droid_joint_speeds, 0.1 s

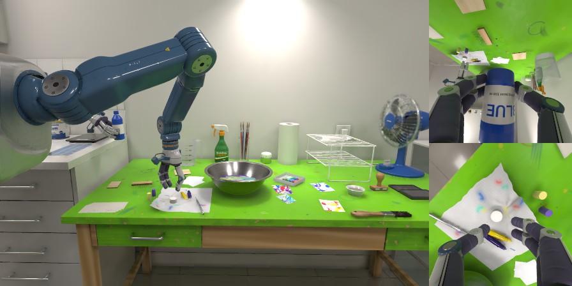R joints 146 60 120 -86 -45 -16, 416 -393 64, 3 -1 -100, 59 81 1, 36, tips 0 -27 145, 12 26 146, -12 26 146. L joints 111 -13 47 -116 70 -21, 672 -94 221, -6 -81 -58, 100 -8 0, 39, tips 0 28 145, 12 -29 146, -12 -27 146. Torso joints 702. Camera -501 -579 419, 98 3 -20, 3 -100 0

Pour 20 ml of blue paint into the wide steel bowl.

[0.15, -0.39, 0.30, -0.14, 0.25, 1.34, 0.69, 0.000, 0.000, 0.000, 0.000, 0.000, 0.000, 0.000, 0.000, 0.000, -0.02, 0.01, -0.02, -0.01, 0.01, 0.01, 0.81, 0.000, 0.000, 0.000, 0.000, 0.000, 0.000, 0.000, 0.000, 0.000, 0.000]
